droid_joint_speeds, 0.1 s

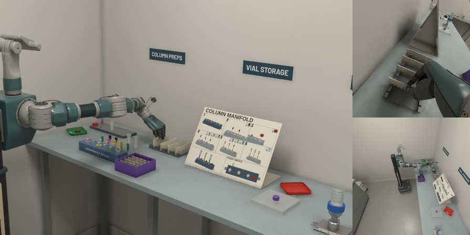R joints 91 25 -106 49 -120 86 -47, 742 -308 897, 34 -4 -94, -14 -99 -1, 0, tips 15 39 124, 17 52 126, 6 44 72, -10 40 64, -21 39 57. Torso joints 636. Base. Camera -1134 -1576 1633, 82 51 -27, 54 -84 3

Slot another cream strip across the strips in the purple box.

[0.22, 0.02, 0.05, 0.05, 0.06, 0.18, -0.14, 1.00, 0.000, 0.000, 0.000, 0.000, 0.000, 0.000, -0.005, 0.001, -0.019, 0.000, 0.000, -0.019, -0.002, 0.000, -0.012, 0.000, 0.000, 0.000, 0.00]
